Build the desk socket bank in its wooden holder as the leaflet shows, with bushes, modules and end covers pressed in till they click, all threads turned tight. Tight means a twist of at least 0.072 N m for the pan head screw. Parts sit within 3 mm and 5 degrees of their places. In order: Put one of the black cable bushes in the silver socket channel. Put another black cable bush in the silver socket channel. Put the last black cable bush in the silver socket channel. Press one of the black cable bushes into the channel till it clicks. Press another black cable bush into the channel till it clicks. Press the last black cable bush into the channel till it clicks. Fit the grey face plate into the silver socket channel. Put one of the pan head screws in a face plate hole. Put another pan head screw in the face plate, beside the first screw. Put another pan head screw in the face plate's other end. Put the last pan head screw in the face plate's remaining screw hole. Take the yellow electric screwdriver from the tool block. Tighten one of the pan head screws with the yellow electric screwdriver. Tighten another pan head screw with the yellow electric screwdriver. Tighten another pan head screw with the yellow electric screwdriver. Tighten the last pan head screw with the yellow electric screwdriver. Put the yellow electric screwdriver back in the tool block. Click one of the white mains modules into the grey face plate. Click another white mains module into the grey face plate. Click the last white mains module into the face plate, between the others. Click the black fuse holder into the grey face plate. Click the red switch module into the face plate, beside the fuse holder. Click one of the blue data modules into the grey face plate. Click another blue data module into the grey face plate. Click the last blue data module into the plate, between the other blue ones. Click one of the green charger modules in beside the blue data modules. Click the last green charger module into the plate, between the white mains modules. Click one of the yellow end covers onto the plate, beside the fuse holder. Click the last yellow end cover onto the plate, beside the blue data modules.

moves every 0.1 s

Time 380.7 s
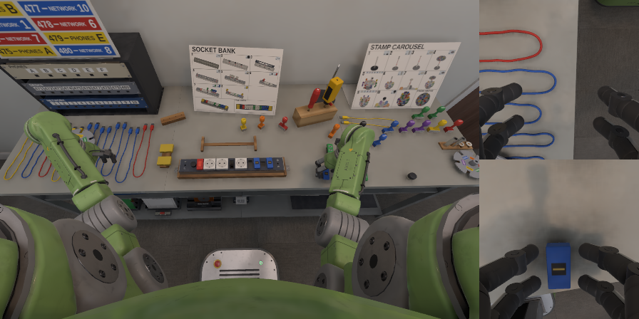C561 R595691340500600500599500484039t518473647i518527647m482528646r482473646e563625270 L378667332500600500498500400074t518545646i518455647m482455647r482545647e428617274

Rt500506500i500495500m500495500r500505500
Rt500506500i500495500
Rt500506500i500495500m500495500r500505500
Ri500495500m500495500r500505500
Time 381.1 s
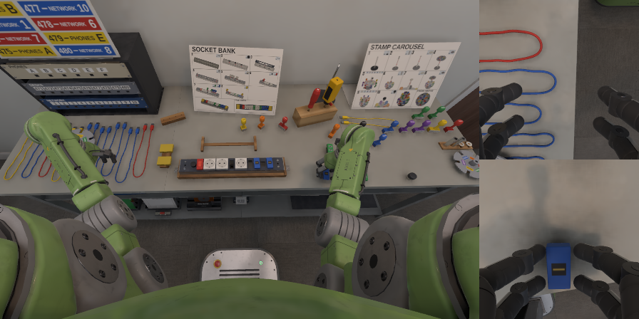C561 R595691340500600500599500484025t518481647i518521647m482522646r482478646e563625270 L378667332500600500498500400074t518545646i518455647m482455647r482545647e428617274

Rt500502500m500496500
Rt500507497i500490497m500490497r500510497
Rt500513495i500483494m500484494r500516494
hold
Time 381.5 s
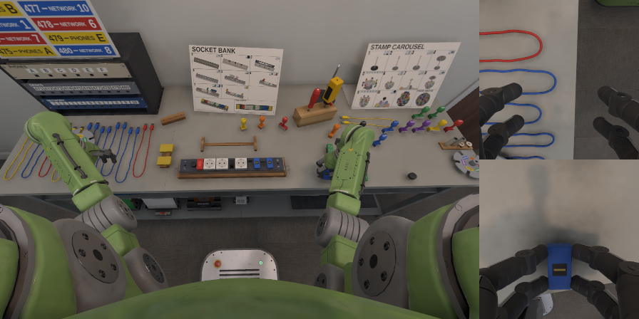C561 R595691340500600500599500484019t518483646i518518646m482518646r482483646e563625270 L378667332500600500498500400074t518545646i518455647m482455647r482545647e428617274

Rt500510497i500486495m500488496r500512496
Ri500488495m500489496r500510496
Rt500508497i500489496m500491497r500509497
R500497499t500506498i500491497m500493498r500507498
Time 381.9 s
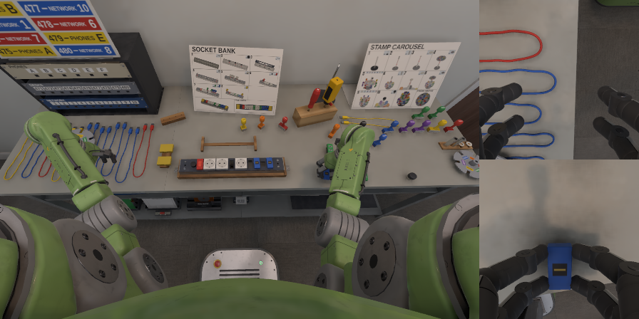C561 R595691340500600500599500484020t518483646i518519646m482518646r482483646e563625270 L378667332500600500498500400074t518545646i518455647m482455647r482545647e428617274

R500483499t500505498i500493498m500495499r500505499e500491501 Le500501501
R500467499t500504498i500494498m500496499r500504499
R497452499t500504499i500495499m500497499r500503499
R491447500t500504499i500496499
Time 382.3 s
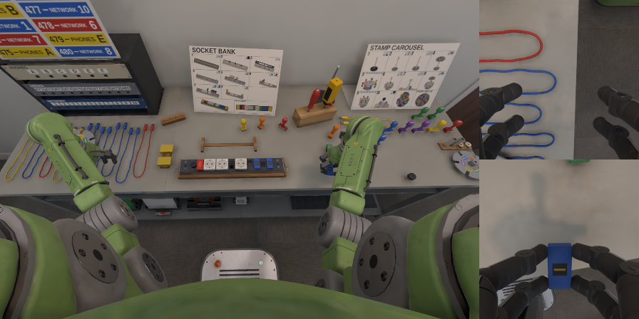C561 R594677340501600501599500484021t518483647i518519646m482519646r482482646e563621269 L378668332500600500498500400074t518545646i518455647m482455647r482545647e428618274

R474454503499498501500t500506498i500492497m500494498r500506498
R456470505499496501500t500505498i500493497r500505498
R444483507499495500500t500504499i500494498m500496499r500504499
R440491508499496500500i500495499r500503499
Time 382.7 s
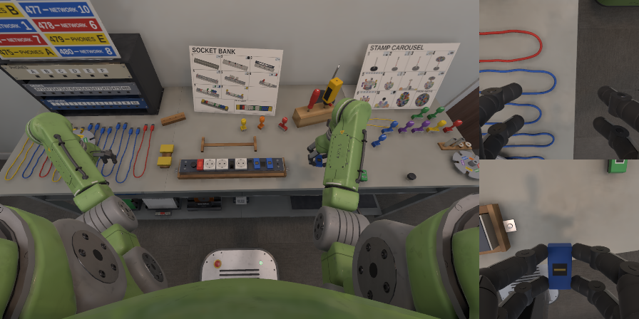C561 R576665343501600500599499489021t518483647i518519646m482519646r482482646e559616269 L378668332500600500498500400074t518545646i518455647m482455647r482545647e428618274

R439496508500496501500t500505498i500493498m500494498r500505498
R439499508500495501500m500495498
R439501507500495501500t500504499i500495499m500496499r500503499
R439504507500496501500t500504499i500493498m500495499r500504499
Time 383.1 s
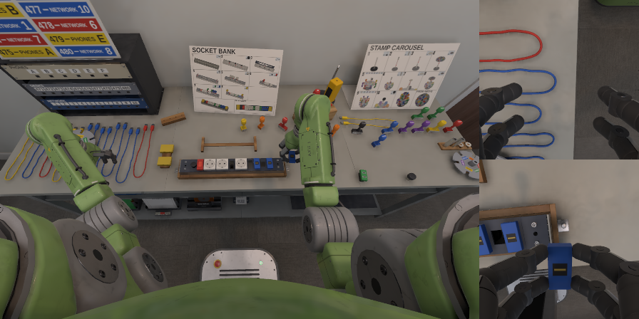C561 R550665347501600500600499496021t518483647i518519646m482519646r482482646e553617270 L379668332500600500498500400074t518545646i518455647m482455647r482545647e428618274

R441509507500496501500t500506498i500490497m500492498r500507498
R446514507500496501500i500491497m500493498
R460521505500496502500t500505498i500494498m500495499r500505499
R475524503t500503498i500495498m500497499r500503499
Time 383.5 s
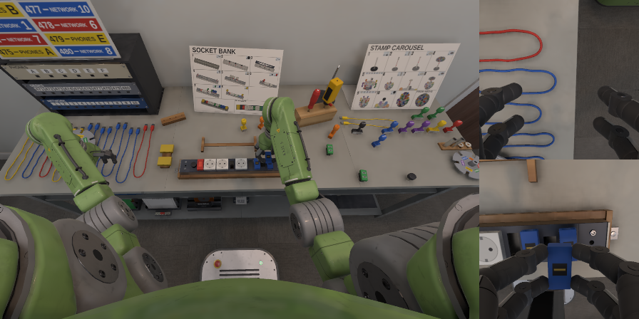C561 R531672349501600499600499501020t518483646i518519646m482518646r482482646e547619275 L379668332500600500498500400074t518545646i518455647m482455647r482545647e429618274

R488516501501499501500t500503499i500497499m500498499r500502499
R497506499i500496499
Rt500506498i500492497m500493498r500507498
Rt500510497i500486495m500487496r500512496
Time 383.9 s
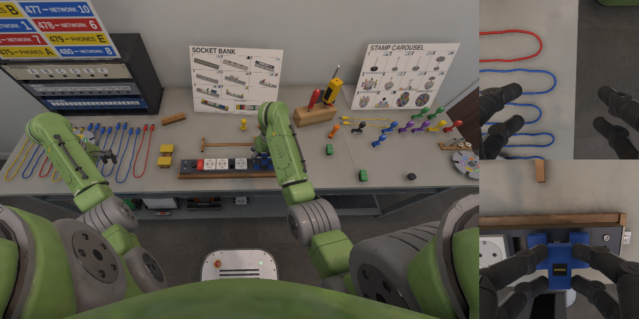C561 R528675350500600500600500502020t518483646i518519646m482518646r482482646e546621275 L379668332500600500498500400074t518545646i518455647m482455647r482545647e428618274

R501501499500499501500r500512496
R500508500500498501500m500489496r500511496
R500515500t500507497i500490497m500492497r500508497
R501512499500499500500t500505498i500493498m500495498r500505498
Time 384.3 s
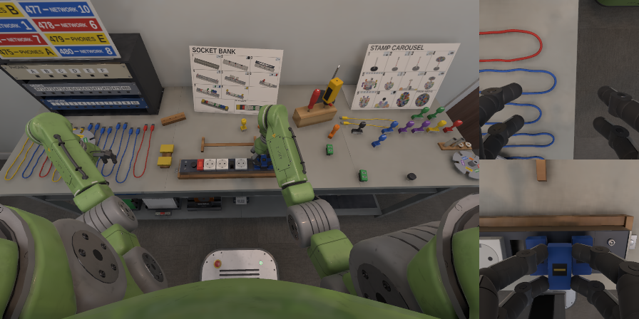C561 R528679350500600500600500503020t518483646i518519646m482518646r482482646e546622275 L379668332500600500498500400074t518545646i518455647m482455647r482545647e429618274

Rt500504499i500495499m500497499r500503499
R501499499
Rt500505498i500493498m500495498r500505499
Rt500504498i500494498m500496499r500504499
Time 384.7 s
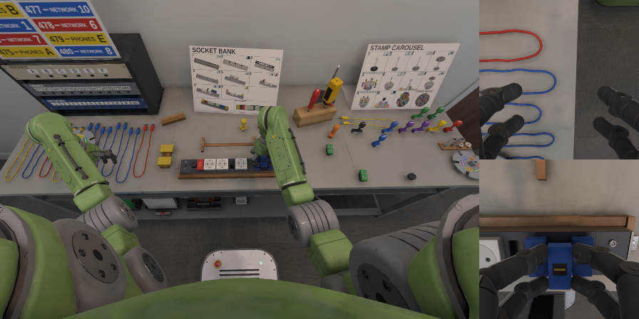C561 R528679350500600500600500504020t518483647i518519646m482519646r482482646e546623275 L379668332500600500498500400074t518545646i518455647m482455647r482545647e429618274

R501500499t500503499i500495499m500498500r500502500
R500502500500499500500i500495498m500497499r500503499
R500505499t500506498i500491497m500492498r500507498
R501506499m500493498r500506498
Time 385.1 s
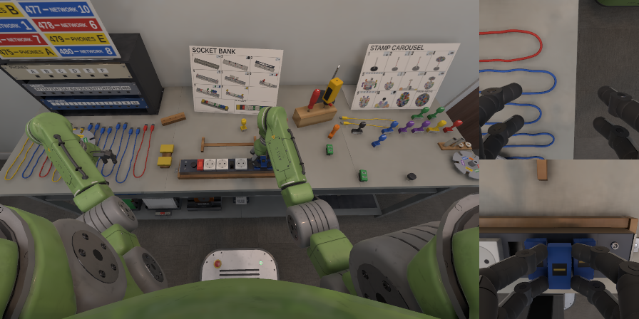C561 R528681350500600500600500505020t518483647i518519646m482518646r482482646e546623275 L379668332500600500498500400074t518545646i518455647m482455647r482545647e429618274

R501504499i500493498m500494498
R501501499t500505498i500494498m500496498r500505498
Rm500496499r500504499
hold
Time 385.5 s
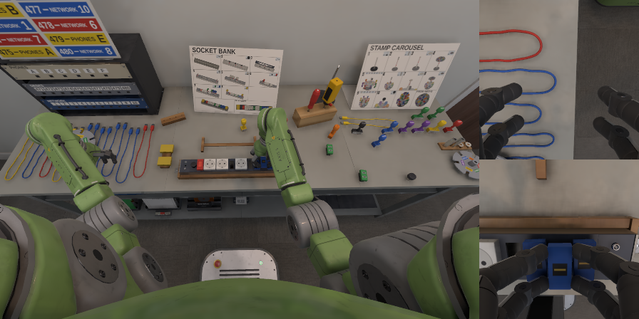C561 R528682350500600500600500505020t518483646i518519646m482519646r482482646e546623275 L379668332500600500498500400074t518545646i518455647m482455647r482545647e428618274

Rm500495499r500504499
Rt500501499i500498499m500498499r500502499
Rt500499500i500501500m500501500r500499500
Rt500499500i500501500
Rt500498500i500502500m500502500r500498500
Rt500497500i500502500m500503500r500497500
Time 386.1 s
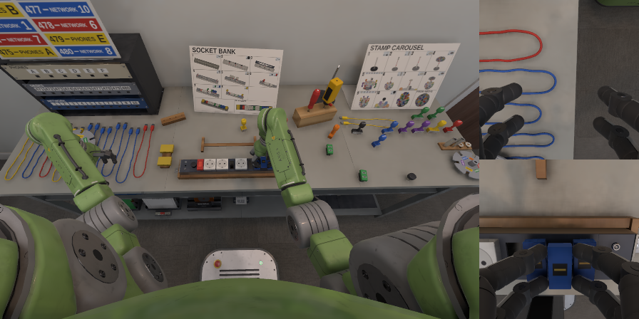C561 R528682350500600500600500505025t518481646i518521646m482521646r482480646e546623275 L379668332500600500498500400074t518545646i518455647m482455647r482545647e429618274

Rt500497500i500503500m500503500r500497500
Rt500496500i500502500
Rr500498500
hold
hold
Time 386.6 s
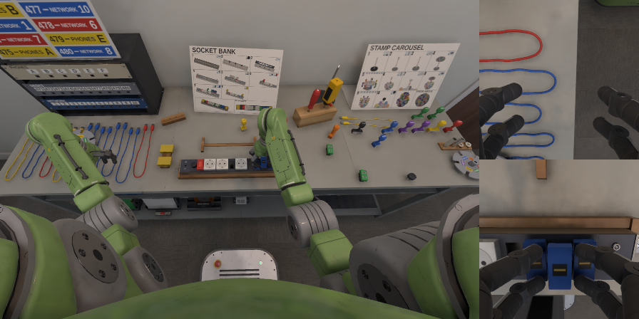C561 R528682350500600500600500505031t518476646i518524646m482523646r482477646e546623275 L379668332500600500498500400074t518545646i518455647m482455647r482545647e429618274

hold
R501499499
R501496499
R501492499m500501500
R501490499
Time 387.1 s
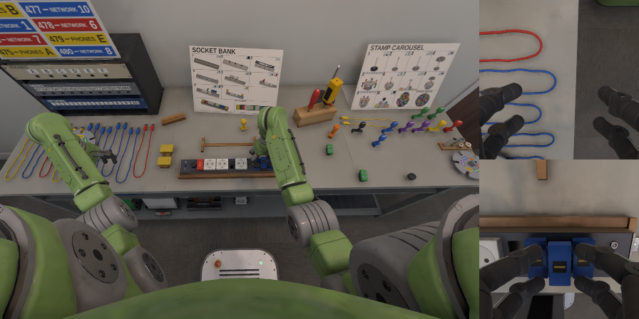C561 R528680350500600500600500505031t518476646i518524646m482524646r482477646e546623275 L379668332500600500498500400074t518545646i518455647m482455647r482545647e429618274

R501490499
hold
R500497500
hold
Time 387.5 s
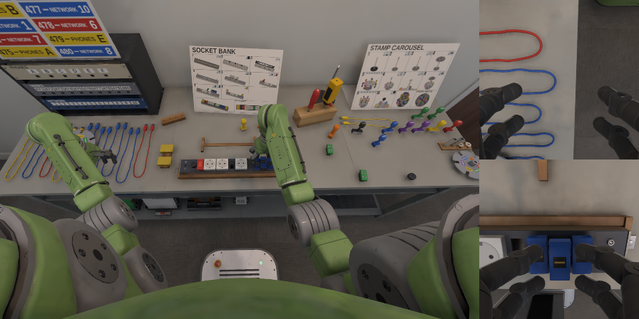C561 R528678350500600500600500505031t518476646i518524646m482524646r482477646e546622275 L379668332500600500498500400074t518545646i518455647m482455647r482545647e429618274

R501499499
Rt500502500i500498500m500498500r500502500
Rt500504500i500496500m500496500r500504500
R501499499500501500500t500504500
Rt500504500i500496500m500496500r500504500
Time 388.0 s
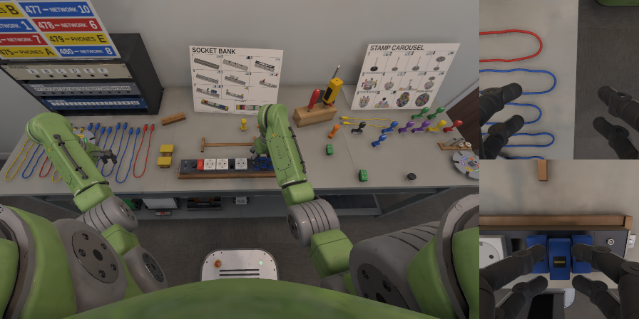C561 R528678350500600500600500504024t518480646i518520646m482521646r482480646e546622275 L379668332500600500498500400074t518545646i518455647m482455647r482545647e428618274

R501500499501502500500t500504500i500496500m500496500r500504500
R502500499t500504500i500496500m500496500
R502500499500501500500t500504500i500496500m500496500r500504500
R501499499t500504500i500496500m500496500
